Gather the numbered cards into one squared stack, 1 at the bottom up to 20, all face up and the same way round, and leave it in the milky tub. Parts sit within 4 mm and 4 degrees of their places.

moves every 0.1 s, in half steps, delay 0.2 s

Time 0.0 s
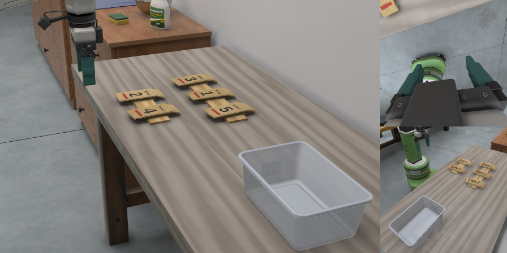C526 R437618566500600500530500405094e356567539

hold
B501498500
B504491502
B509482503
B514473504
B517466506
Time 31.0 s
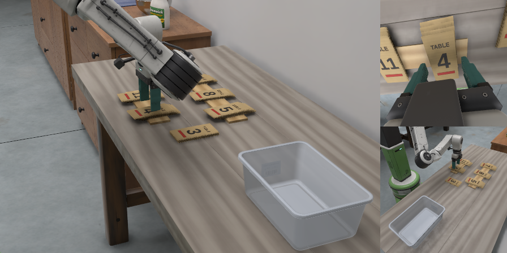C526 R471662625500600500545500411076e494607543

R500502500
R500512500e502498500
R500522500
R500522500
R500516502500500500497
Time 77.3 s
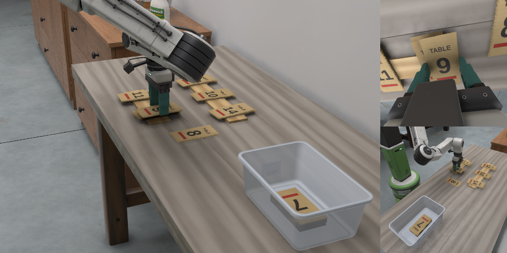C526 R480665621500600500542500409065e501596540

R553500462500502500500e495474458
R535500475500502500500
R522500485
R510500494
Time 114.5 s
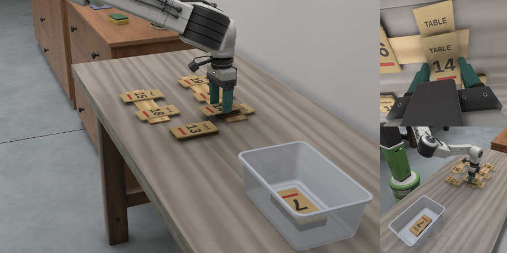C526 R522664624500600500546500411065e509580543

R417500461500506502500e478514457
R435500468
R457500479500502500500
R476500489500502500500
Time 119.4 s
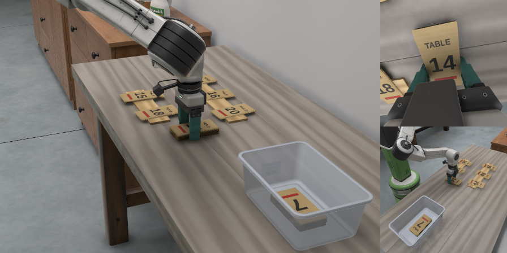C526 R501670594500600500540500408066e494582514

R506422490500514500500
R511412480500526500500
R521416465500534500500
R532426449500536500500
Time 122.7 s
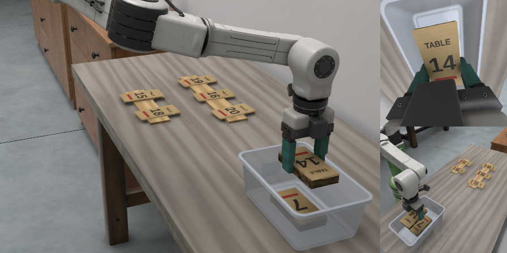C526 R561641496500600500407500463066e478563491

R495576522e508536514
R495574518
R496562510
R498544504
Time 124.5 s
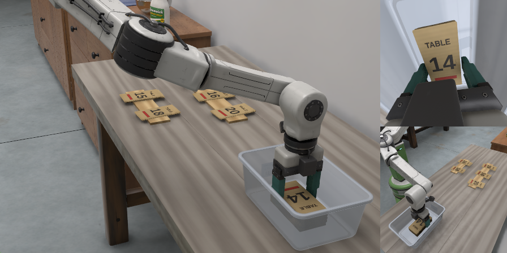C526 R560666502500600500407500463076e479576496

R492430510e491452478
R483416529e485448475
R470414547e473448471
R456430570500494500500e475458475
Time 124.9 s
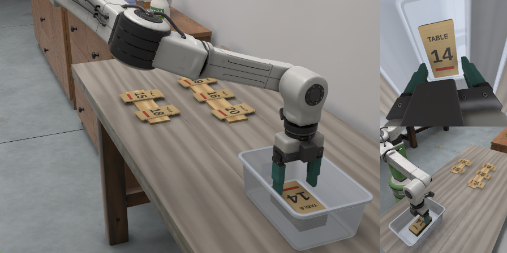C526 R559656502500600500407500463076e478570492

R445456584500488502500e477470481
R441480594500480502500e480488487
R439494596500474502500e488496492
R437504598502470502500e496502498
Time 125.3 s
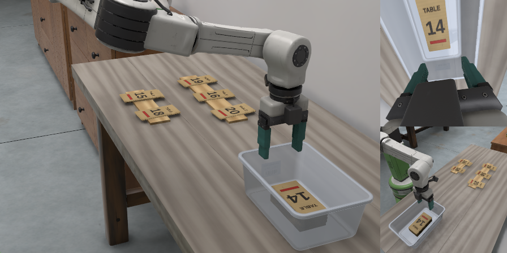C526 R549641518500600499410500457076e471560486

R437506598502470500500e502504502
R439508598500470500500e512504508
R439510598500470502500
R441512598502468502500
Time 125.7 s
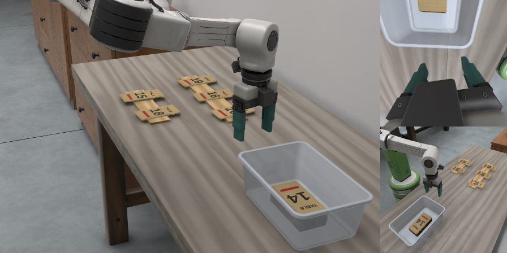C526 R535641539501600500421500439076e472560486

R441514598502468500500
R441514598500470500500e537518529
R441514598500470500500e543516535
R441516596500470500500e548522542
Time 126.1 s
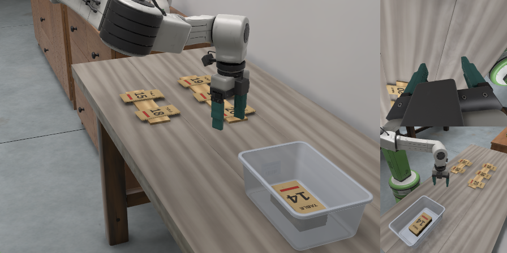C526 R524644557500600500435500424076e476564489

R439516596500470502500e550530548
R441516598500470502500e552534556
R441514598500470500500e554532566
R441516598500470500500e555534574
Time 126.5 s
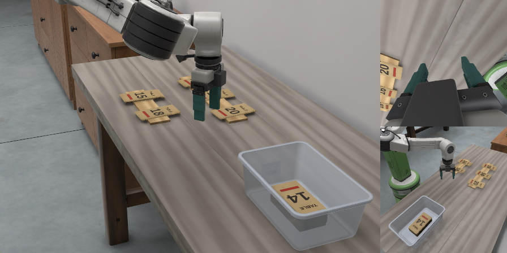C526 R511647578500600499454500411076e486569498

R441516596502470500500e553532582
R441516596502470500500
R441514596500470500500
R441514598500470500500
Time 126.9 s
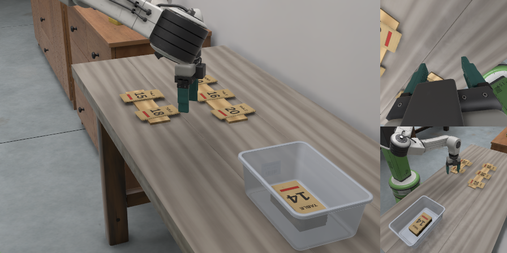C526 R499651598500600500474500403076e497576514

R441516598500470500500e538528611
R441516598500470500500e530526615
R441514596500470500500e520524617
R441516596502470500500e512522618
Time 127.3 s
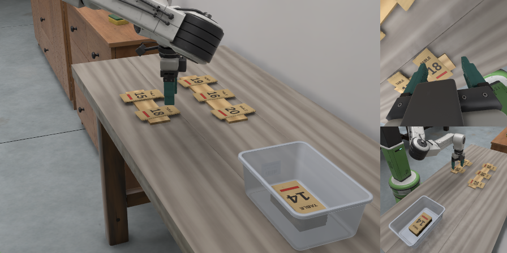C526 R486654619500600499497499400076e506583537

R443516596502470500500e504518618
R441516598500470502500e496518618
R443518594500470500500e488516614
R451522580502478500500e483516595
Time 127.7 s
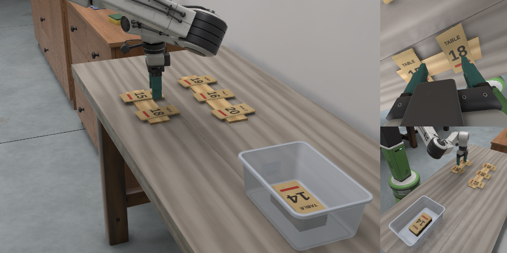C526 R473658640500600500519500402076e509588563

R462520561502488500500
R477518537
R489516518500498500500
hold
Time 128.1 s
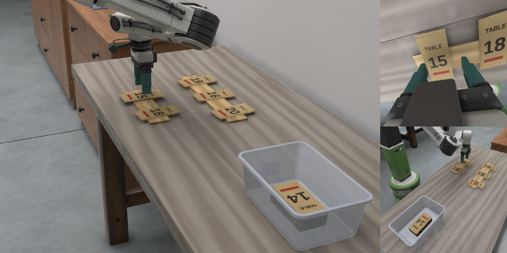C526 R463662657500600500534499406076e505591584

R500502502
hold
hold
R500510498500498500500
R500522496
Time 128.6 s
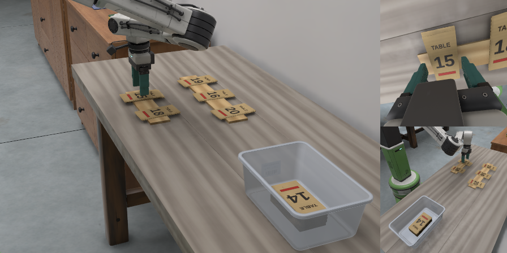C526 R461664659500600499535499406076e504592586

R500522498500498500500
R500514500502498500497
R500508500
R500504498
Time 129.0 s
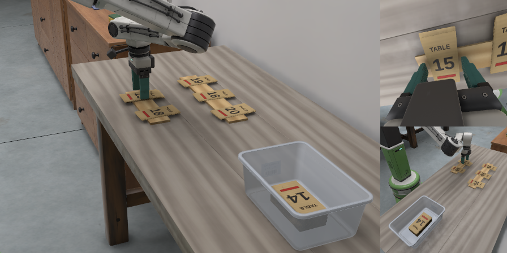C526 R461667659500600499537499407076e503594586

R500502500
R500500500500500500497
hold
R500498500500500500497
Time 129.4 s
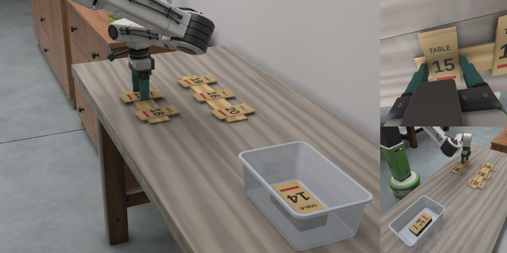C526 R461669659500600500537500407070e503595585

hold
R500500500500500500497
hold
hold
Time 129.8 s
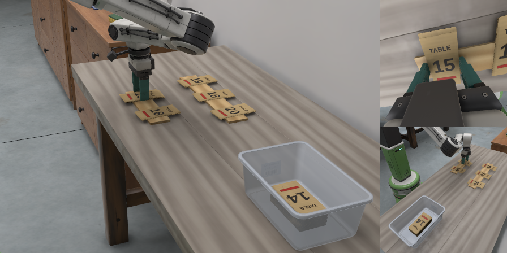C526 R461669659500600500537500407066e503595585

R502492494
R508486488
R519484471e515482471
R530488455e518480451
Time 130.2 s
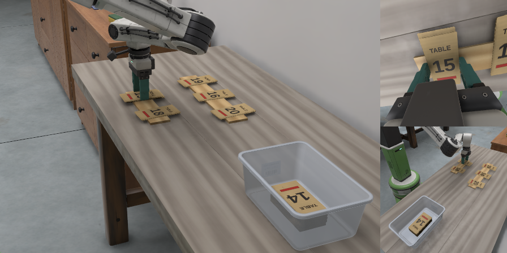C526 R462667658500600500537500407065e504594584

R544492436e520480429
R551496424500498500500e519478413
R555498418e515474405
R555500416498498500500e509472406
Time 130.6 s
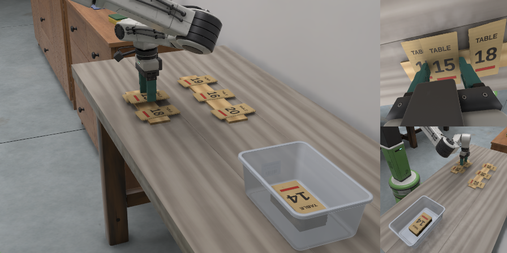C526 R469666648500600500537500407065e507591575

R555500416e505470408
R553500418500498500500e501468408
R555498418500498500500e495466410
R553498420e491464414
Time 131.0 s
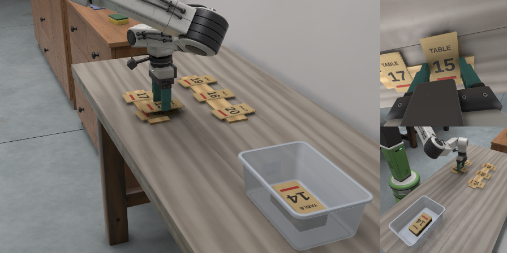C526 R483666628500600500539500408065e509583550

R546500430e490468430
R536500445498498500500
R525500463
R515500479500500500500
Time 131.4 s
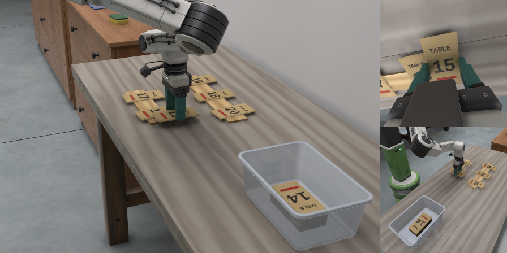C526 R493666613500600500540500408065e507576534

hold
R502498498
hold
hold
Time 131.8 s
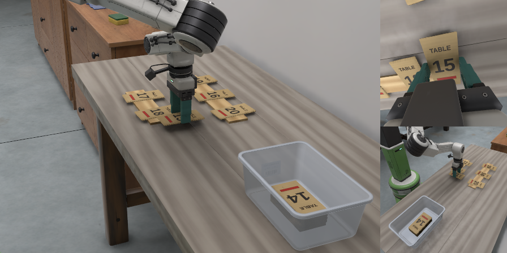C526 R495666610500600500540500408065e507575532

R511500482
R525500461
R540504439e482472447
R544510430e480468445
R534518445
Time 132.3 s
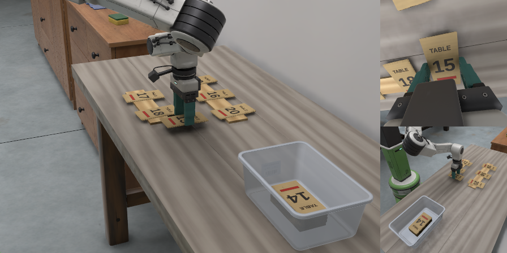C526 R500666603500600500540500408065e504572525

R517522471
R506518490
R502512496500500500510
R500508500
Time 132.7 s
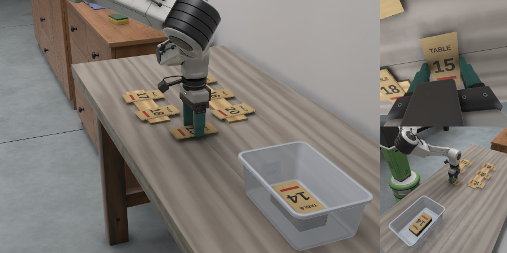C526 R504670595500600500540500408065e502571520

hold
hold
R500500500
hold
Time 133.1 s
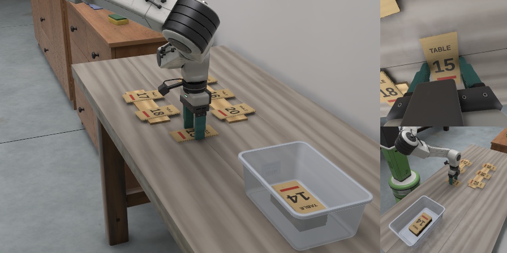C526 R504671595500600500540500408075e502572520

hold
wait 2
R500488504
R502478512
R507472530
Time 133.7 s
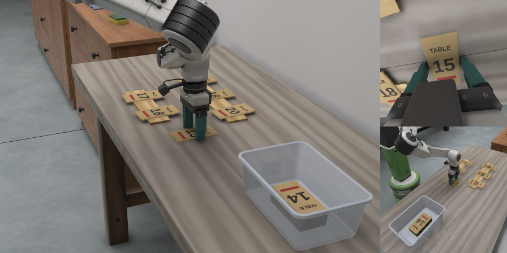C526 R504671595500600500540500408075e502572520

R514472550
R521480573500502500500
R523488589e535504581
R523494597500502500500e533506589
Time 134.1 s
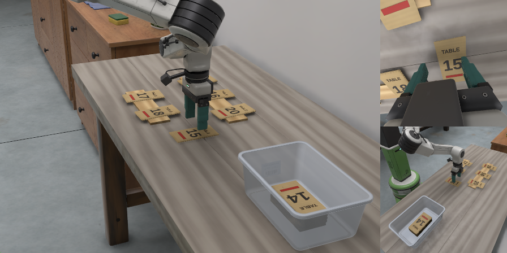C526 R507665606500600500539500408075e506570528

R525498597500502500500e527510591
R525500595500502500500e521512591
R525498597500502498500
R525498597
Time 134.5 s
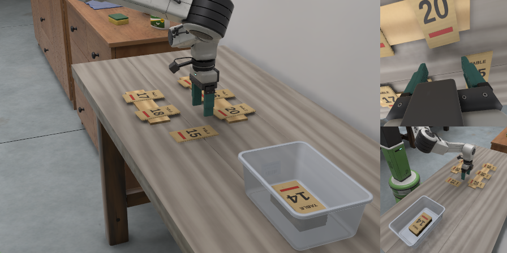C526 R512665624499600499538500408075e511572542

R525500597502502500500
R525500595502504500500e501508590
R523500593e497504590
R521498581e495500582
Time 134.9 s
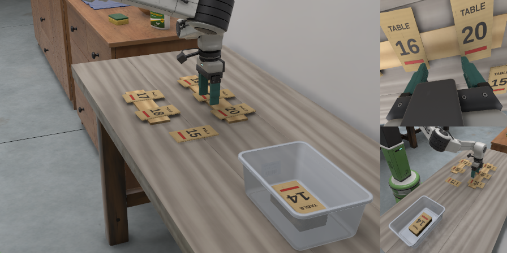C526 R517665645500600500537500407075e513575562

R516498563e492504564
R511498542e493504542
R507500524
hold
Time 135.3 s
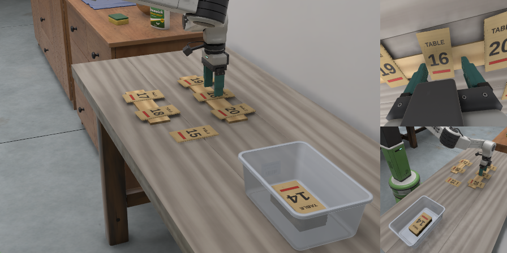C526 R521665661500600500536500407075e512575581

hold
hold
R500512502500504500500
R500522504
